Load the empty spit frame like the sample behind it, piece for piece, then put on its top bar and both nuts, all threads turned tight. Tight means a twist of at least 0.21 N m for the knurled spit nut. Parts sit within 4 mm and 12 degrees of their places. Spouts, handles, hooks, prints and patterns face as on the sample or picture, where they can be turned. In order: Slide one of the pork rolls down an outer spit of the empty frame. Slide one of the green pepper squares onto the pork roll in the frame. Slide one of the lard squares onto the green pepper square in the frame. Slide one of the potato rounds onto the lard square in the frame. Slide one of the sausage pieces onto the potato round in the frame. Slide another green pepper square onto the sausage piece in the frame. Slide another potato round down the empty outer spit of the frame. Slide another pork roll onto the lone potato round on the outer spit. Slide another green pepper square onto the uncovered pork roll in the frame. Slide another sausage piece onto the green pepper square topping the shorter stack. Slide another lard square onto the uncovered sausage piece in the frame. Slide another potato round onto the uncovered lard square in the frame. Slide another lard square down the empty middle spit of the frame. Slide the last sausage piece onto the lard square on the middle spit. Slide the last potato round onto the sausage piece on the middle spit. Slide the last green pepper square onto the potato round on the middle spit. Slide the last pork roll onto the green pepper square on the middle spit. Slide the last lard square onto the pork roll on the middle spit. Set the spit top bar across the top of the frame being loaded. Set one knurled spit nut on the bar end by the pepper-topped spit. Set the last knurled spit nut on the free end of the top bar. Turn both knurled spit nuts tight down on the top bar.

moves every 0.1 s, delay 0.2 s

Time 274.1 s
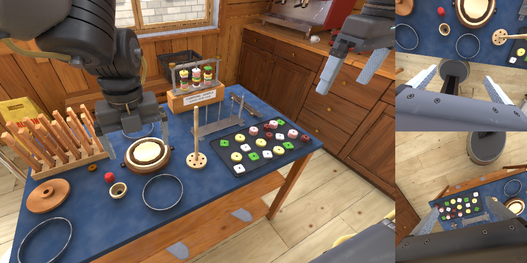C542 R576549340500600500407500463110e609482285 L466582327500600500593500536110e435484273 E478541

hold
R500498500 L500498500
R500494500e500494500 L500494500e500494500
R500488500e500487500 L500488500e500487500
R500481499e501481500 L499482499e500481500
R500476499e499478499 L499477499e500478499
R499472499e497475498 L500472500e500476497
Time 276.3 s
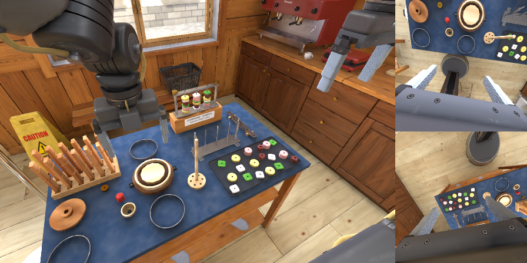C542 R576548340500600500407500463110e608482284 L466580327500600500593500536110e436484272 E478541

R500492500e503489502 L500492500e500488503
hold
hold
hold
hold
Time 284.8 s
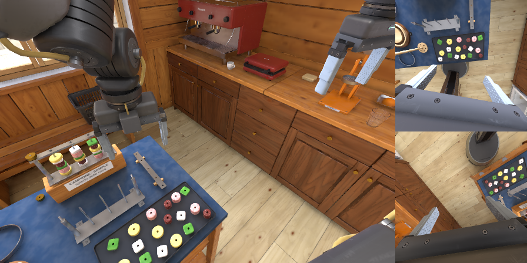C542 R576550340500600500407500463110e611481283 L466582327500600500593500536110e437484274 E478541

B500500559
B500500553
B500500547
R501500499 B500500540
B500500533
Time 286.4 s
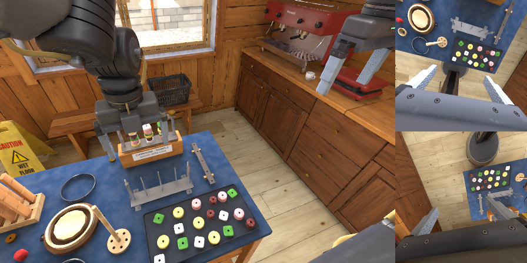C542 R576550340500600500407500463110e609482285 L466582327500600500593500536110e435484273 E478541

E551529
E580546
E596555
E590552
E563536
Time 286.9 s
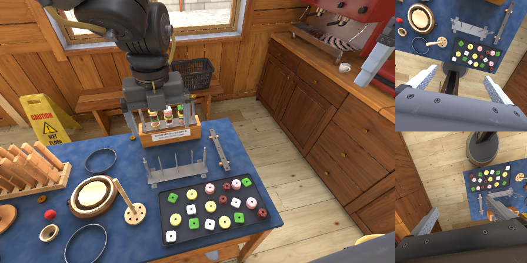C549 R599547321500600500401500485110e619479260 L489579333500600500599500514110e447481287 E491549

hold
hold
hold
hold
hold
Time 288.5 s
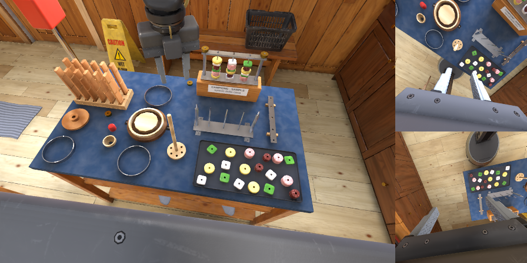C558 R620544292500600500401500513110e622476228 L481583340501600500595499530044e429483313 E507558

L446509508500481500500e447523506
L447508508500481500500e448524503
L450508507500483501500e453525501
L456507507500485501500e461521498
L469505505500489501500
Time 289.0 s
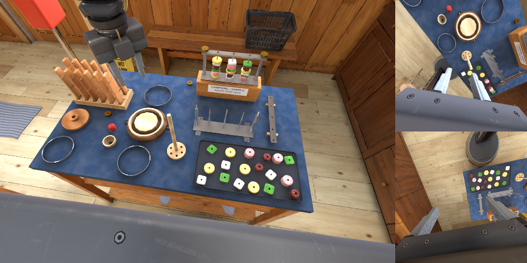C558 R620544292500600500401500513110e622476228 L453587344501600500580499560044e401495316 E507558

L481503503500493501500
L492501501
L498500501500499500500
hold
hold
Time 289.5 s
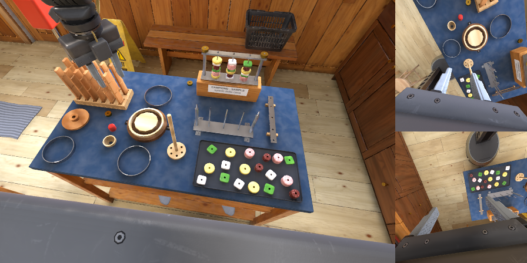C558 R620545292500600500401500513110e622476228 L443589346500600500572500569044e393499315 E507558

hold
R500500500
R504502499501499500500
R509506498501498500500
R516510496502496500500
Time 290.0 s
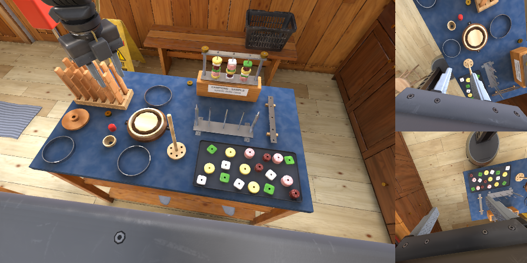C558 R620545292500600501401500513110e623477227 L443589346500600500572500569044e393499315 E507558

R522515494503495500500
R526520493504493500500
R530527492504491500500
R532534491505489500500
R532541491505487500500e527535482
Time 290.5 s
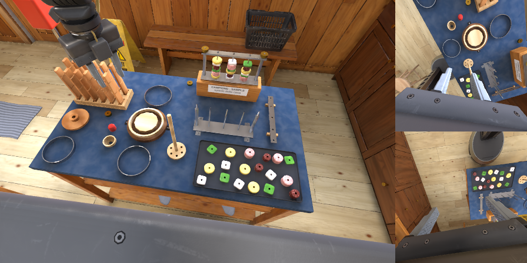C558 R632554289499600506400499502110e632485221 L443589346500600500572500569044e393499315 E507558

R529549492505485499500
R525557494505482498500
R519563497505479498500
R511568501504476498500e528557496
R502574506505472497500e526563502 L500500500
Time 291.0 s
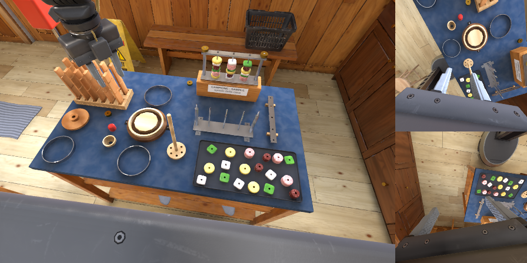C558 R646580285497599515404501472110e647508214 L443589346500600500572500569044e393499315 E507558

R494576511505469494500e523566508
R487575516506467492500e518565513
R480571521506465490500e513561521
R473566525507463488500e509556526
R466559527507463486500e505553530
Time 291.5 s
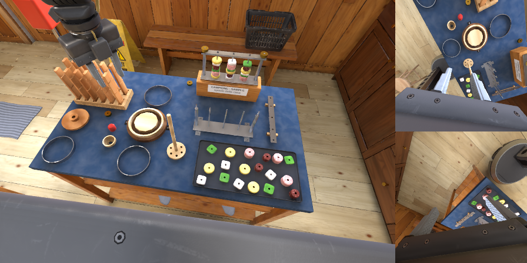C558 R642619292497597522435515426110e657541219 L443589346500600500572500569044e393499315 E507558

R459553529507461485500e501552536
R455545530508460483500e495546541
R452536531508460482500e493540544
R451529528508461481500e490532545
R451522527508462480500e488527547
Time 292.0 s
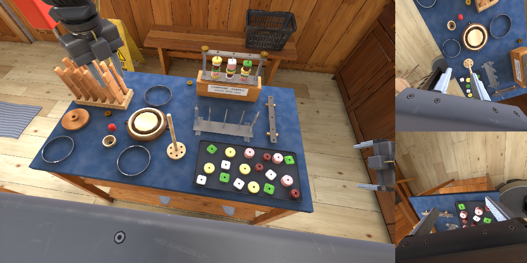C558 R621645307504594535504534406110e657566238 L443589346500600500572500569044e393499315 E507558

R453514524508464479500e485522548
R456508521508466479500e483517546
R461503518508468479500e483511542
R465500516508470480500e482506538
R470497514507473481500e483503534
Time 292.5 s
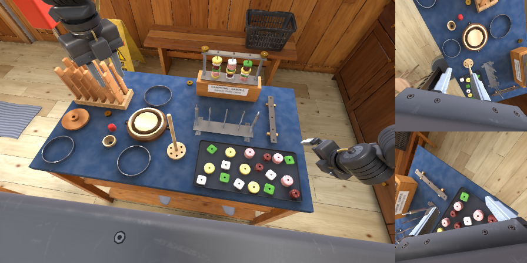C558 R598652320510585552571531436110e650577262 L443589346500600500572500569044e393499315 E507558

R474495512507477482500e483503532
R478493509507480483500e484501528
R482493507506483485500e486499523
R486494506505487488500e489498518
R490496504504491491500e493498515
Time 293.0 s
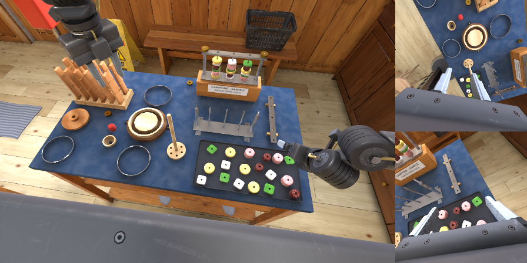C558 R585650326512574566596508473110e641578278 L443589346500600500572500569044e393499315 E507558

R494497502502494495500e495499509
R497498501501497498500e497500504
hold
hold
R500500500500500500500
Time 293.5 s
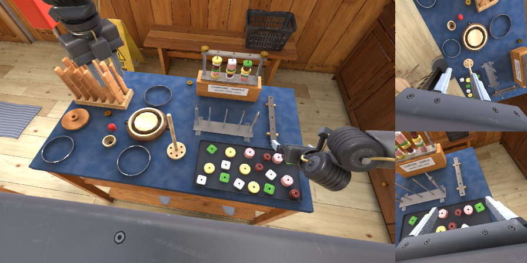C558 R582648327511571570599500483110e639577282 L443589346500600500572500569044e393499315 E507558

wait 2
Re501493501
Re501485502
Re501482503
Re500483503
Re499484504
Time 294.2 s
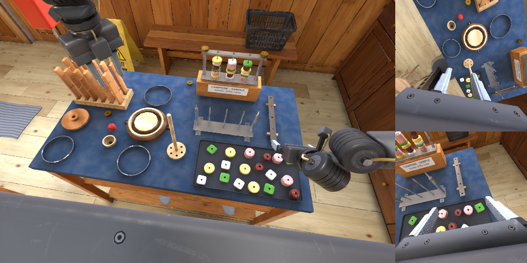C558 R582648327512571570599500483110e639572284 L443589346500600500572500569044e393499315 E507558

Re498485505
Re497486505
Re496487505
Re496487506
R500499500e494489507
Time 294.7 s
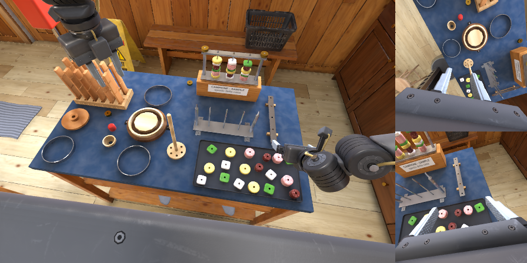C558 R582648327512571570599500483110e639565287 L443589346500600500572500569044e393499315 E507558

R500499500500500500500e494490509
Re494493509
R494501501500500501460e498507503
R489504503501500501460e502536486
R493506502500502500460e505551479
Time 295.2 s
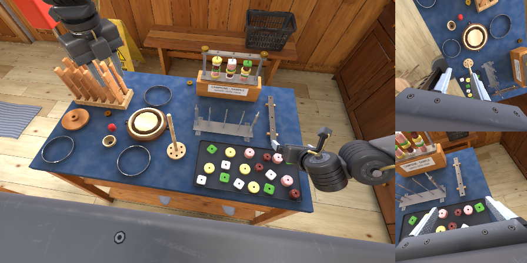C558 R581649327511571570599501484110e637562290 L443589346500600500572500569044e393499315 E507558

R496506503500504499460e500538486
R490508506500504499461e490523503
R474517511501506500500e476530514
R459525514500508500500e463546517
R453529515500510500500e452552518
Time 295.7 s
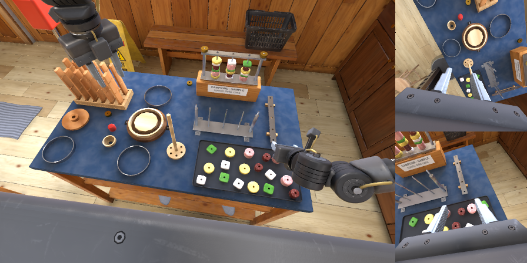C558 R574654330516571569597500477053e632582288 L443589346500600500572500569044e393499315 E507558

R452530513500511500500
R453529513500510500500
R454528512500510500500
R457527512500509500500
R461524511501508500500
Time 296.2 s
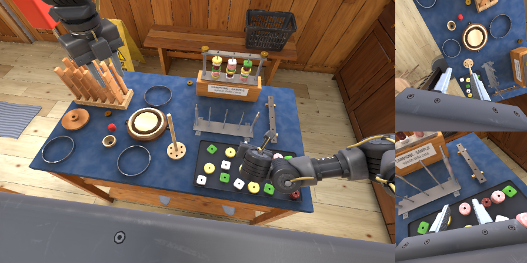C558 R550669337529571564592499460053e606607294 L443589346500600500572500569044e393499315 E507558

R472517508501506500500
R482509505500504500500
R493504502
R499502500
hold
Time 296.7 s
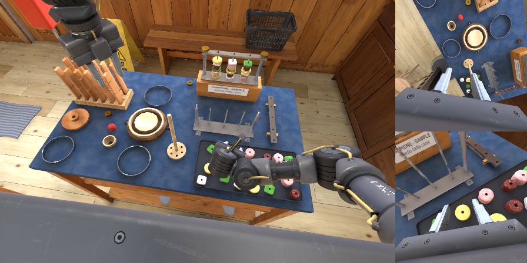C558 R538677341535571561587499451053e589617294 L443589346500600500572500569044e394499315 E507558

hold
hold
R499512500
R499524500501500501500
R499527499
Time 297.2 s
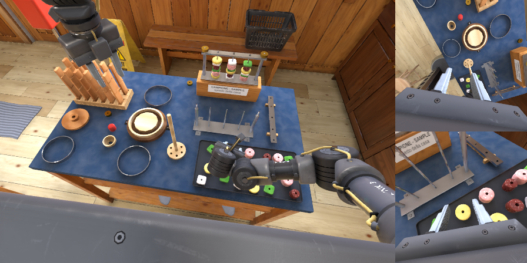C558 R537679341535571561587499451053e589618293 L443589346500600500572500569044e393499315 E507558

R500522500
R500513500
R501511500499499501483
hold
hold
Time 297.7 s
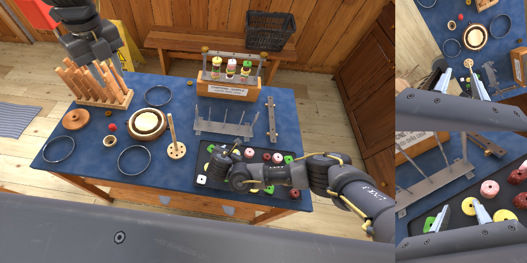C558 R537686342536569562587499451050e586621293 L443589347500600500572500569044e394499316 E507558

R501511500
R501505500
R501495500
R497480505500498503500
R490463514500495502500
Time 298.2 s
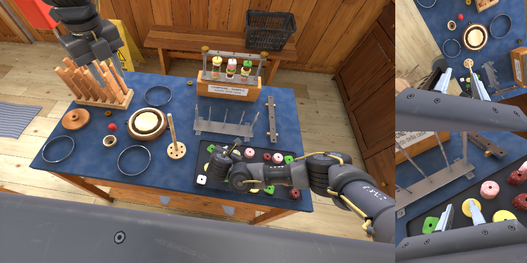C558 R537685341535570562588498452036e587620292 L443589346500600500572500569044e394499315 E507558

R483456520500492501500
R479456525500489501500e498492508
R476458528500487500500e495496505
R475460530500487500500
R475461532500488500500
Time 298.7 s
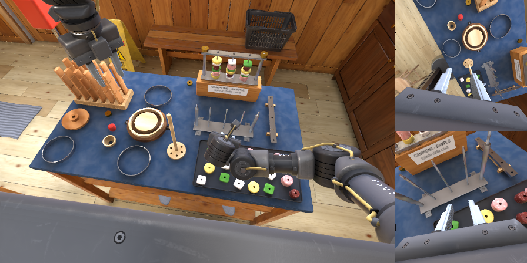C558 R529664352524571566594500466036e588616296 L443589346500600500572500569044e393499315 E507558

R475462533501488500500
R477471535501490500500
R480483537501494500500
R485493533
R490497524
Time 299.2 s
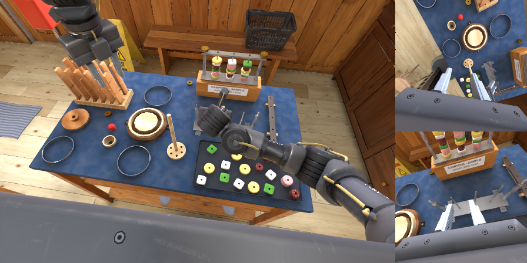C558 R517648370512571569599499483036e577620295 L443589346500600500572500569044e393499315 E507558

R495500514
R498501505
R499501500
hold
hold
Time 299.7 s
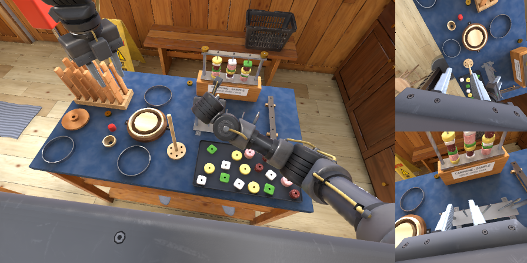C558 R514648376512571570599500484036e571619296 L443589346500600500572500569044e393499315 E507558

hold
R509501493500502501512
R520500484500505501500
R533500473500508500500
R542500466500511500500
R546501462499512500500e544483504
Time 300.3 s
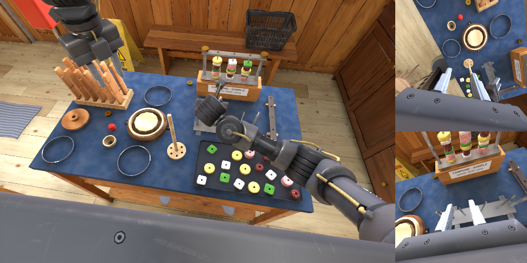C558 R521648370516570569597500478048e579619295 L443589346500600500572500569044e394499315 E507558

R547500462499513500500e542479505
R546501462499513499500
R547502462500513499500
R545509463500514500500
R542519465499514500500
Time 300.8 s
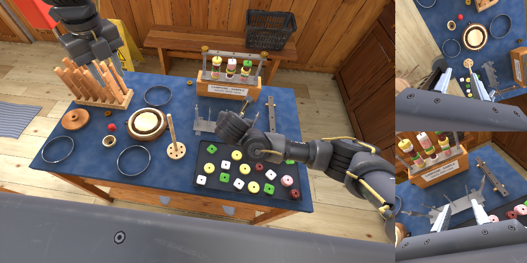C558 R542648352529570565591500459048e601608296 L443589346500600500572500569044e393499315 E507558

R530535474499512500500
R517547485499510500500
R507551493499508500500
R502547498500506500500
R500534499500504500500
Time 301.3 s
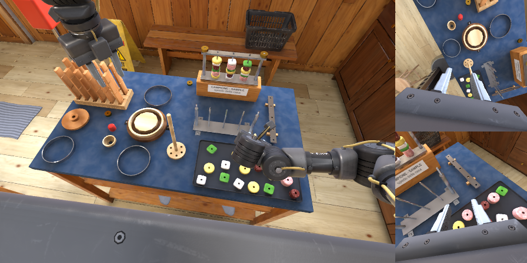C558 R557664340541571557581501441048e606611290 L443589346500600500572500569044e393499315 E507558

R500520499500502500500
R500509499
R500504500
hold
hold
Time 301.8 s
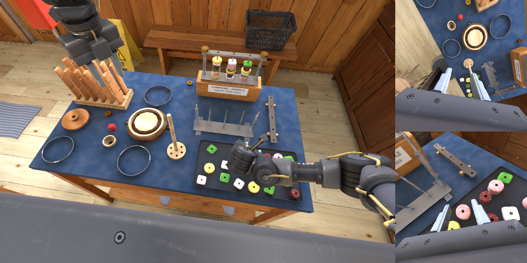C558 R558677339544571555577500437048e603616288 L443589346500600500572500569044e393499315 E507558

hold
R499511500
R499522500
R499524500
R500518500500500500484
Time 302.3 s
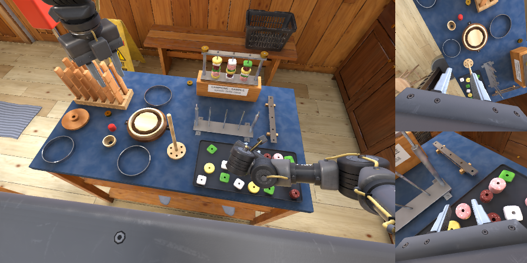C558 R557682339544571555578500437048e601618287 L443589346500600500572500569044e393499315 E507558

R500511500
R500504500
hold
hold
hold
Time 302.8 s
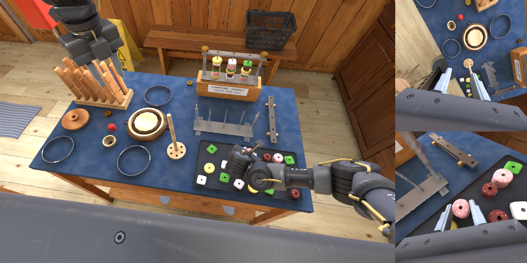C558 R557687339544571555578500437036e600620285 L443589346500600500572500569044e393499315 E507558

R500498500
R500488500
R500476502500499500500
R497462510500493500500e512483512
R493452519500486500500
R490448527500480500500
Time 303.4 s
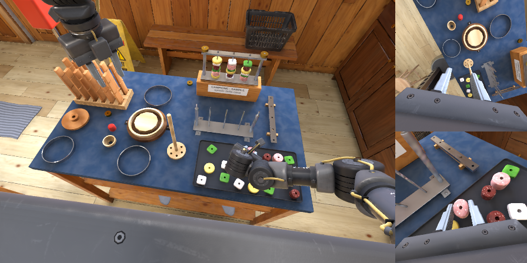C558 R557680340543571556579500438034e603616288 L443589346500600500572500569044e393499315 E507558

R488450530500478500500
R487452531500477500500
R487454533501478500500
R490466538501483500500
R492479541501489500500
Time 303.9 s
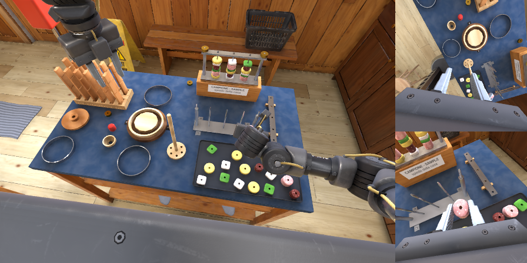C558 R551652356518571568597500474034e606620280 L443589346500600500572500569044e393499315 E507558

R494492534
R496498524
R499501513
R500502504
R500501500
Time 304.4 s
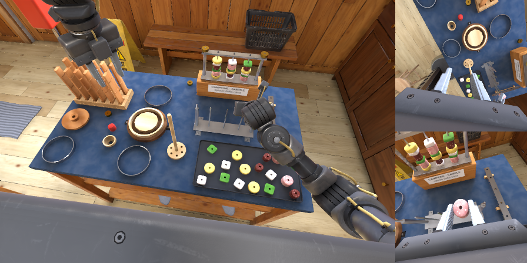C558 R549647371511571569599500484034e592629276 L443589346500600500572500569044e394499314 E507558

hold
hold
hold
hold
R501504500
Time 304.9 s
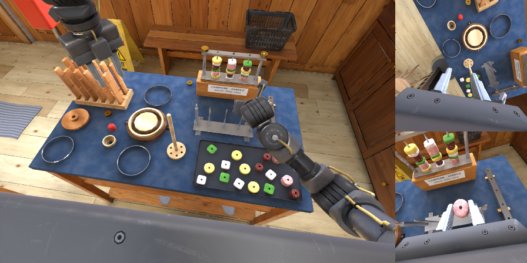C558 R549647371511571570599500484034e592629277 L443589346500600500572500569044e393499315 E507558

R501507500e497503496
R500509500
R499509500
R500510500
R500510499500500500512
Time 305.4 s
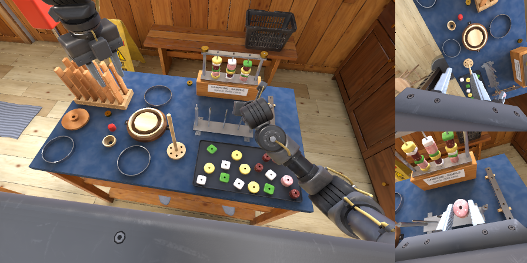C558 R548650371511571570599501484034e591630276 L443589346500600500572500569044e393499315 E507558

hold
hold
hold
R500498501
R500485500
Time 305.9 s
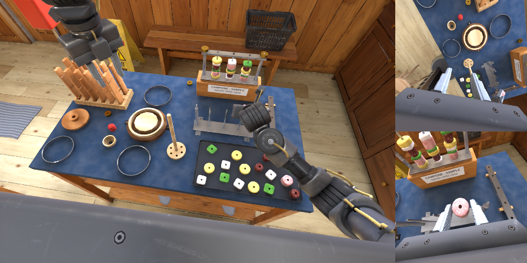C558 R549653371511571570599500484046e591630275 L443589346500600500572500569044e393499315 E507558

R500474500
R500479500
hold
R500499500
R500500500500500500467
